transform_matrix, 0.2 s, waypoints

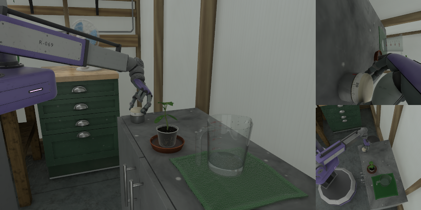R 235 527 855, -12 -59 -80, 98 -21 1, 53, tips 10 12 122, 24 81 123, 5 79 122, -8 28 64, -17 31 57. Camera 738 -324 1183, -41 86 -30, 90 43 0
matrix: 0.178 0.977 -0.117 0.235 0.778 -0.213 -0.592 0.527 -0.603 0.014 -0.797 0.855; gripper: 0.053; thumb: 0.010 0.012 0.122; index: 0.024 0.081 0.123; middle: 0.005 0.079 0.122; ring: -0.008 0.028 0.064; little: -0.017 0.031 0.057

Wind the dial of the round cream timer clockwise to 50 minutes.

matrix: 0.168 0.977 -0.130 0.235 0.781 -0.212 -0.587 0.524 -0.602 -0.003 -0.799 0.841; gripper: 0.039; thumb: 0.011 0.021 0.121; index: 0.023 0.076 0.123; middle: 0.005 0.074 0.121; ring: -0.008 0.029 0.064; little: -0.017 0.031 0.058
